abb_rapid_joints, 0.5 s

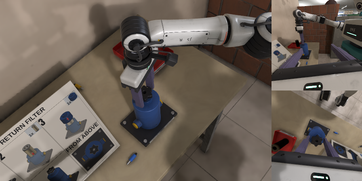R joints 107 16 -95 57 -76 99 -147, 576 -131 1031, 0 0 -100, -13 99 0, 62. L joints 47 52 -20 91 -44 87 -51, 445 182 1128, -7 -98 -20, -99 5 11, 128. Torso joints 327. Camera 305 171 1695, 38 -38 -84, -81 -57 -12
T_ROB_R: MoveAbsJ [107.2,16.4,-95.0,56.8,-76.2,99.1,-146.9], vmax, fine, tool0;
T_ROB_R: g_MoveTo 61.7;
T_ROB_L: MoveAbsJ [47.4,52.2,-19.6,90.6,-43.7,87.5,-50.9], vmax, fine, tool0;
T_ROB_L: g_MoveTo 128.0;
Set_torso [326.5];

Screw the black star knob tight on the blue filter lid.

T_ROB_R: MoveAbsJ [107.2,16.5,-95.0,57.0,-76.2,98.9,-144.9], vmax, fine, tool0;
T_ROB_R: g_MoveTo 33.8;
